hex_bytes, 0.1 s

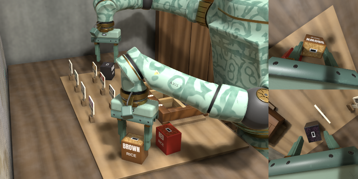R -115 449 1262, 0 100 0, -98 0 20, 62. L -3 483 714, 0 100 0, -91 0 41, 58. Base. Camera 541, 0 42 91, 100 1 0

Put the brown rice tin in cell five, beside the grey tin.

8008008008008008006F27FF80277A800800800919800800800
